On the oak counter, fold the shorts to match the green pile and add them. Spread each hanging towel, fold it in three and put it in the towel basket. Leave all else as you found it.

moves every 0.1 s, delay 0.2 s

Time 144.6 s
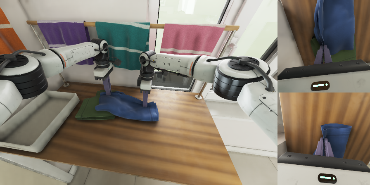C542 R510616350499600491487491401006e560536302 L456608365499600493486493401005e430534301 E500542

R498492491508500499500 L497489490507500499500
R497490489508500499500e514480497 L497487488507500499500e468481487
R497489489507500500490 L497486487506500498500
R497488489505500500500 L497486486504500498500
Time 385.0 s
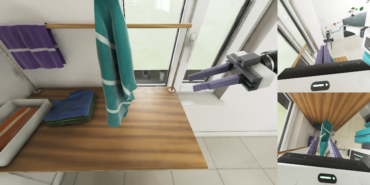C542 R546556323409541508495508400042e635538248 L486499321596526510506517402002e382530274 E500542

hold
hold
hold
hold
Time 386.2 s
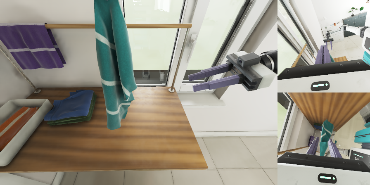C542 R546556323409541508495508400042e635538248 L486498321596526510506517402002e382530274 E500542

hold
hold
hold
hold
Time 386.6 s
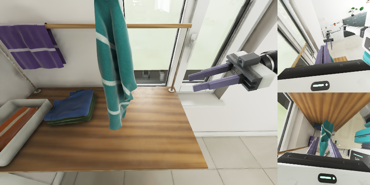C542 R546556323409541508495508400042e635538248 L486498321596526510506517402002e382530274 E500542

hold
hold
hold
hold
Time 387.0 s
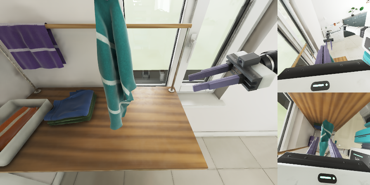C542 R546556323409541508495508400042e635538248 L486498321596526510506517402002e382530274 E500542

hold
hold
hold
hold
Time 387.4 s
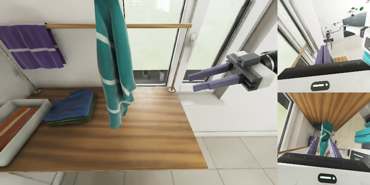C542 R546556323409541508495508400042e635538248 L486499321596526510506517402002e382530274 E500542

hold
hold
hold
hold
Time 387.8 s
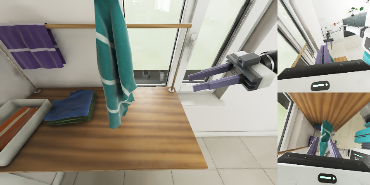C542 R546556323409541508495508400042e635538248 L486498321596526510506517402002e382530274 E500542

hold
hold
hold
hold
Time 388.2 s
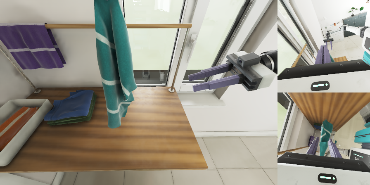C542 R546556323409541508495508400042e635538248 L486499321596526510506517402002e382530274 E500542

hold
hold
hold
hold
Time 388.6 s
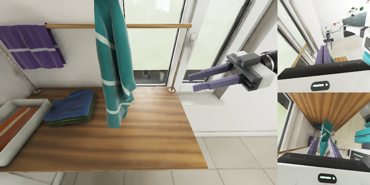C542 R546556323409541508495508400042e635538248 L486499321596526510506517402002e382530274 E500542

hold
hold
R499499499500499500500 L500500499499501500500
R498499498500498500500 L501500497499502500500
R495499498499496501500 L502500495500504500500
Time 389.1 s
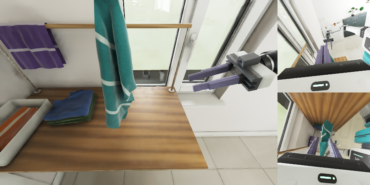C542 R546556323409541508495508400042e635538249 L486498321596526509505517402002e382530274 E500542

R493498497499494502500 L503500493500506500500
R491498496499493503500 L503499491500508500500
R490498494498492503500 L504499489500510500500
R488498493497490503500 L505499487500511500500
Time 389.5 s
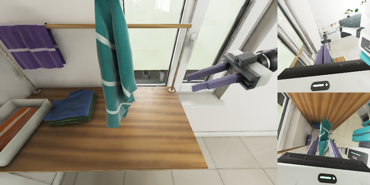C542 R543555322408538499503506400042e634539253 L488498318597526501496517401002e384531276 E500542

R487498493497489503500 L505499486500512500500
R486497493498488504500 L504499485500514500500
R485496492497487504500 L504499483500515500500
R485497491497487504500 L505499483500515500500
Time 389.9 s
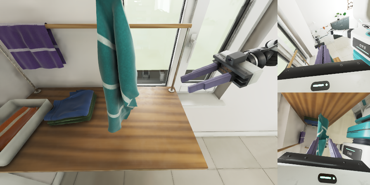C542 R537554318407532480522503403042e630540262 L490498310594526480475517405002e389531281 E500542

R485496491497487505500 L505499483500515500500
R485496491497486505500 L505499482500516500500
R485496492497486504500 L504499483500516500500
R485496492497487504500 L504499484500515500500
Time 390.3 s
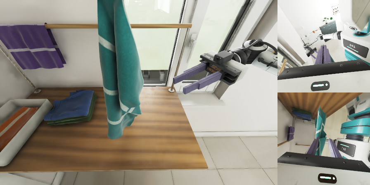C542 R531552314411525462540501408042e622542272 L492497304588526461456517412002e397531287 E500542

R486496492497487504500 L504499484500515500500e519495510
R487497492497488504500e479501521 L503499484500514500500
R488497493497489504500 L503499486500513500500
R490497494498490503500 L503499487500511500500
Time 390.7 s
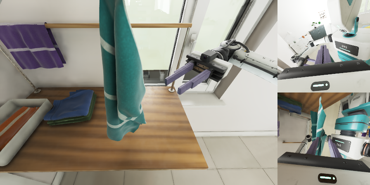C542 R525550311420518443558499418042e613543282 L493496296577526442437517424002e405529292 E500542

R491497495498491503500 L503499489500510500500
R492497495498492503500 L501499491500509500500
R493499496499494502500 L501500492500507500500
R495499498499496501500 L501500494500504500500
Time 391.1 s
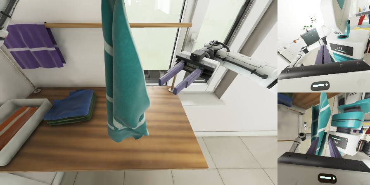C542 R521549308428512432569500427042e605544288 L494496291567526430426517435002e412528295 E500542

R498499499 L501500496500503500500
R499500499500499500500
hold
hold
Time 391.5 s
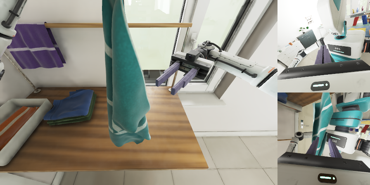C542 R519548308431511429572500430042e602545290 L495496290563526427423517439002e414528296 E500542

hold
hold
hold
hold
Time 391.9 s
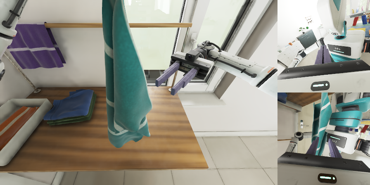C542 R519548308431511429572500430042e602545290 L495496290563526427423517439002e414528296 E500542

hold
hold
hold
hold
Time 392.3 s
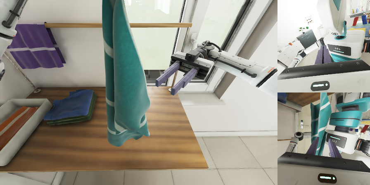C542 R519548308431511429572500430042e602545290 L495496290563526427423517439002e414528296 E500542

hold
hold
hold
hold
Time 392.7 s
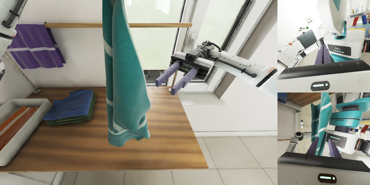C542 R519548308431511429572500430042e602545290 L495496290563526427423517439002e414528296 E500542

hold
hold
hold
hold
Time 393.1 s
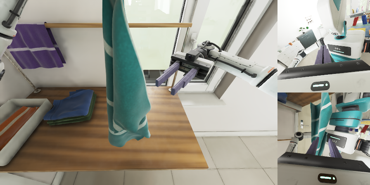C542 R519548308431511429572500430042e602545290 L495496290563526427423517439002e414528296 E500542

hold
hold
hold
hold
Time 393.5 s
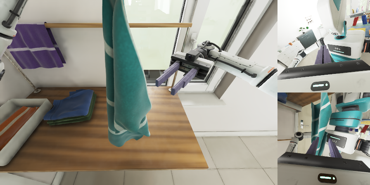C542 R519548308431511429572500430042e602545290 L495496290563526427423517439002e414528296 E500542

hold
hold
hold
hold
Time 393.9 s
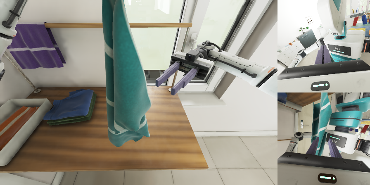C542 R519548308431511429572500430042e602545290 L495496290563526427423517439002e414528296 E500542

hold
hold
hold
hold
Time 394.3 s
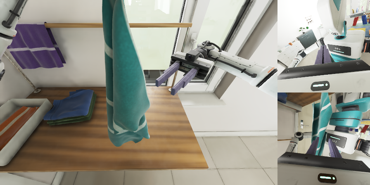C542 R519548308431511429572500430042e602545290 L495496290563526427423517439002e414528296 E500542

hold
hold
hold
hold
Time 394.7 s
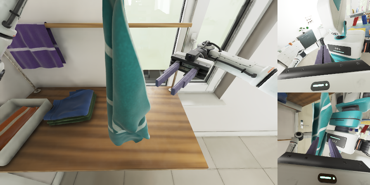C542 R519548308431511429572500430042e602545290 L495496290563526427423517439002e414528296 E500542

hold
hold
hold
hold
hold
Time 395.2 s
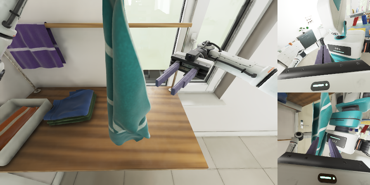C542 R519548308431511429572500430042e602545290 L495496290563526427423517439002e414528296 E500542

hold
hold
hold
hold
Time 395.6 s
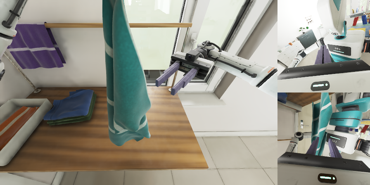C542 R519548308431511429572500430042e602545290 L495496290563526427423517439002e414528296 E500542

hold
hold
hold
hold
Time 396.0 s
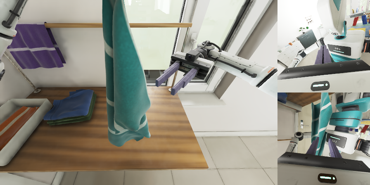C542 R519548308431511429572500430042e602545290 L495496290563526427423517439002e414528296 E500542

hold
hold
hold
hold
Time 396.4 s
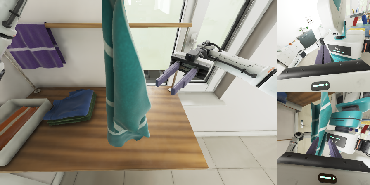C542 R519548308431511429572500430042e602545290 L495496290563526427423517439002e414528296 E500542

hold
R498499496500500500497
R497498491500499500500
R495496484499499501500
R493495479499499501500
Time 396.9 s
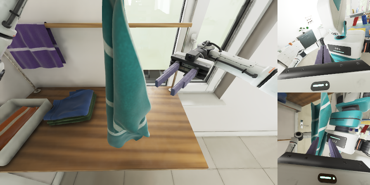C542 R518548305431511428572500431040e603545289 L495496290563526427423517439002e414528296 E500542

R492495477500498501493
R491495476500498501489e508499494
R491496479499499500500e508498494
R492498482e506498496 L500500500
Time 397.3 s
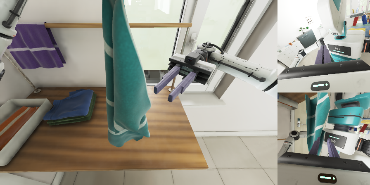C542 R515546296433509427574501433028e607545287 L495496290563526427423517439002e414528296 E500542

R492499486
R492500488
R492501489
R491501490
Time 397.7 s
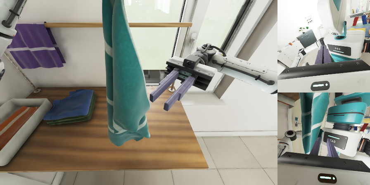C542 R511545288433509426574500433028e609545285 L495496290563526427423517439002e415527296 E500542

R491501492
R492501492500500500497
R493501493
R494501494
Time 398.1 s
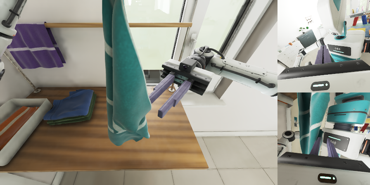C542 R507546285433509426574500433028e609545285 L495496290563526427423517439002e415527296 E500542

R496501496
R497501497500500500497
hold
hold
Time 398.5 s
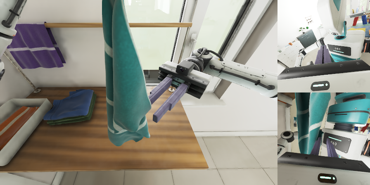C542 R505546282433509426574500433025e609546285 L495496290563526427423517439002e415527296 E500542

hold
hold
hold
hold
hold
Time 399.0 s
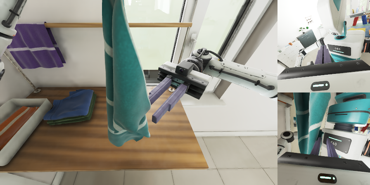C542 R505546282433509426574500433025e609546285 L495496290563526427423517439002e415527296 E500542

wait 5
R500500500500500500497
R499500501500500500493
hold
R498500501500500500484
R498500502
R498500502500500500491
hold
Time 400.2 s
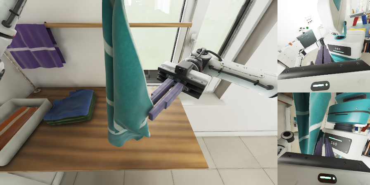C542 R505546283433509426574500433009e608546286 L495496290563526427423517439002e415527296 E500542

hold
hold
hold
hold
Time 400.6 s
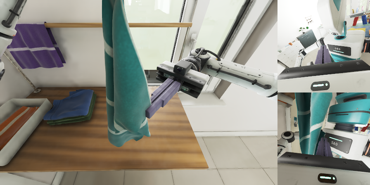C542 R504546283433509426574500433002e608546286 L495496290563526427423517439002e415527296 E500542

hold
hold
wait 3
R501499500500501500500 L499500499500499501500
R503496499501502499500 L499501498500497501500
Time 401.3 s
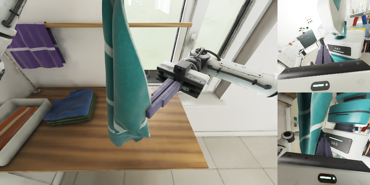C542 R504546283433509426574500433002e608546286 L495496290563526427423517439002e415527296 E500542

R507493498502504498500 L498501496501495500500
R509491497503507497500 L496501495501493500500
R512488496504509496500 L496502494501491501500
R514486495504509495500 L495503493501489501500
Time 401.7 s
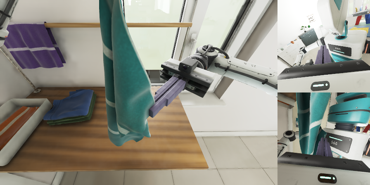C542 R508543282427514433568500427002e613543282 L493496288570528434429517432002e409528294 E500542

R515485494504510494500e524482474 L494503492502488501500
R515484494505511493500e523480471 L494502492502488501500
R515483494505511493500 L494503492501488501500e472502480
R514483495504510493500 L494503492501488501500
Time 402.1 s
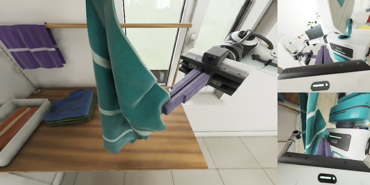C542 R513537280420525445557500418002e624535270 L491498285579530447440518422002e397530287 E500542

R513484495504509493500 L494502492501489502500
R511485494504509493500 L494504492501490502500
R510485494504509493500 L495504492501490501500
R509485494504509492500 L494504491501490501500
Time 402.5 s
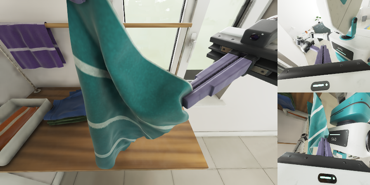C542 R520529277416538462542500409002e630530259 L488499281587533463456518412002e386530278 E500542

R509483494503509491500 L494505491501490502500
R509482493503510491500 L494505490501490502500
R509482492504510490500 L494505489501489502500
R509481492504510490500 L494506489501489502500
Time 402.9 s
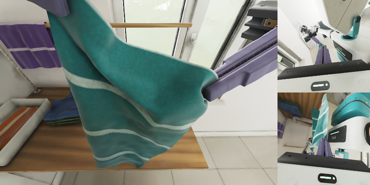C542 R523522275417550475529500404002e632525253 L486501277591535476469518407002e378530268 E500542

R508481493503510490500 L494507489500489502500
R508482493503510490500 L495506490500490501500
R508483493503510490500 L495506490501491501500
R507485493503509491500 L495505491501491502500
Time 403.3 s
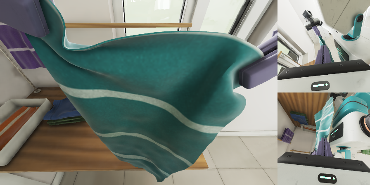C542 R527514272423564491514502401002e631518251 L484504272592537493485519403002e371530256 E500542

R506487494502507493500 L495505493500492501500
R505489496502506494500 L496504494500494501500
R504492497501505496500 L497503495500496501500
R503495498501503497500 L498502497500498501500
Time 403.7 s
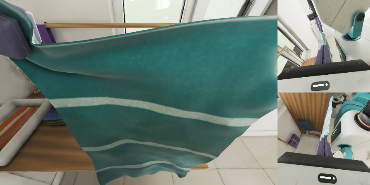C542 R530508269431573502502505400002e629511251 L482506269592539504496519402002e367530247 E500542

hold
hold
hold
hold
